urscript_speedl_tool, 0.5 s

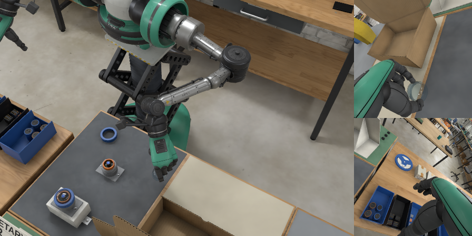R -508 799 863, 0 100 0, -63 0 -78, 96, tips 15 -12 123, 21 106 124, 4 106 125, -13 107 122, -28 104 102. L -57 1065 627, 1 100 0, -27 0 96, 23, tips 15 -20 124, 16 -71 126, 7 -44 63, -10 -42 56, -22 -41 51. Base. Camera 2017, 0 78 62, 100 0 0

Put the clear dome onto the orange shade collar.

speedl(in_tool([0.000, 0.000, 0.000, 0.00, 0.00, 0.00]), a=5) # right
rq_move(0) # right
set_thumb([0.000, 0.000, 0.000]) # right
set_index([0.000, 0.000, 0.000]) # right
set_middle([0.000, 0.000, 0.000]) # right
set_ring([0.000, 0.000, 0.000]) # right
set_little([0.000, 0.000, 0.000]) # right
speedl(in_tool([0.215, 0.126, -0.037, 0.01, 0.01, -0.18]), a=5) # left
rq_move(234) # left
set_thumb([0.000, 0.000, 0.000]) # left
set_index([0.000, 0.000, 0.000]) # left
set_middle([0.000, 0.000, 0.000]) # left
set_ring([0.000, 0.000, 0.000]) # left
set_little([0.000, 0.000, 0.000]) # left
set_base([0.000, 0.000, 0.000])
